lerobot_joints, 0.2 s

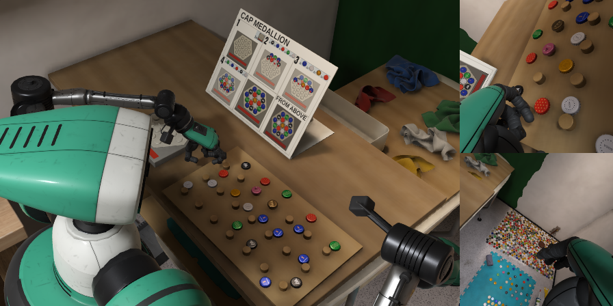R joints 34 107 13 103 106 -87 16, 409 -422 1225, 0 0 -100, 100 0 0, 96, tips 15 -12 123, 21 106 124, 4 106 125, -13 107 122, -28 104 102. L joints 78 87 -77 123 88 -49 -4, 447 268 896, -2 1 -100, -77 63 3, 23, tips 16 -20 107, 17 -73 108, 6 -44 74, -10 -40 66, -21 -39 60. Torso joints 222. Base. Camera -70 -586 1914, 41 58 -70, 82 -57 0
{"right_j1.pos": 33.9, "right_j2.pos": 106.6, "right_j3.pos": 13.0, "right_j4.pos": 102.6, "right_j5.pos": 106.0, "right_j6.pos": -87.1, "right_j7.pos": 15.9, "right_grip.pos": 100, "right_thumb_x.pos": 14.9, "right_thumb_y.pos": -12.0, "right_thumb_z.pos": 123.1, "right_index_x.pos": 21.1, "right_index_y.pos": 105.6, "right_index_z.pos": 124.2, "right_middle_x.pos": 3.9, "right_middle_y.pos": 106.3, "right_middle_z.pos": 125.3, "right_ring_x.pos": -12.5, "right_ring_y.pos": 106.7, "right_ring_z.pos": 121.6, "right_little_x.pos": -28.2, "right_little_y.pos": 104.4, "right_little_z.pos": 102.2, "left_j1.pos": 77.9, "left_j2.pos": 86.6, "left_j3.pos": -76.7, "left_j4.pos": 122.6, "left_j5.pos": 87.7, "left_j6.pos": -49.0, "left_j7.pos": -4.3, "left_grip.pos": 24, "left_thumb_x.pos": 16.2, "left_thumb_y.pos": -20.5, "left_thumb_z.pos": 106.7, "left_index_x.pos": 16.6, "left_index_y.pos": -73.5, "left_index_z.pos": 108.0, "left_middle_x.pos": 6.5, "left_middle_y.pos": -43.6, "left_middle_z.pos": 74.2, "left_ring_x.pos": -9.7, "left_ring_y.pos": -40.1, "left_ring_z.pos": 65.8, "left_little_x.pos": -20.9, "left_little_y.pos": -39.1, "left_little_z.pos": 59.8, "t1.pos": 221.8, "forward.pos": 0.0, "left.pos": 0.0, "turn_left.pos": 0.0}

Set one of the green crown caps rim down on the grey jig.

{"right_j1.pos": 34.0, "right_j2.pos": 106.3, "right_j3.pos": 12.8, "right_j4.pos": 102.8, "right_j5.pos": 105.8, "right_j6.pos": -87.0, "right_j7.pos": 15.9, "right_grip.pos": 100, "right_thumb_x.pos": 14.9, "right_thumb_y.pos": -12.0, "right_thumb_z.pos": 123.1, "right_index_x.pos": 21.1, "right_index_y.pos": 105.6, "right_index_z.pos": 124.3, "right_middle_x.pos": 3.9, "right_middle_y.pos": 106.3, "right_middle_z.pos": 125.3, "right_ring_x.pos": -12.6, "right_ring_y.pos": 106.7, "right_ring_z.pos": 121.6, "right_little_x.pos": -28.2, "right_little_y.pos": 104.3, "right_little_z.pos": 102.2, "left_j1.pos": 80.6, "left_j2.pos": 80.8, "left_j3.pos": -79.5, "left_j4.pos": 125.6, "left_j5.pos": 84.8, "left_j6.pos": -50.3, "left_j7.pos": -2.0, "left_grip.pos": 24, "left_thumb_x.pos": 16.1, "left_thumb_y.pos": -20.5, "left_thumb_z.pos": 106.6, "left_index_x.pos": 16.8, "left_index_y.pos": -74.0, "left_index_z.pos": 107.9, "left_middle_x.pos": 6.5, "left_middle_y.pos": -43.6, "left_middle_z.pos": 74.3, "left_ring_x.pos": -10.4, "left_ring_y.pos": -40.3, "left_ring_z.pos": 66.0, "left_little_x.pos": -20.7, "left_little_y.pos": -39.2, "left_little_z.pos": 60.0, "t1.pos": 223.0, "forward.pos": 0.1, "left.pos": 0.1, "turn_left.pos": 0.0}
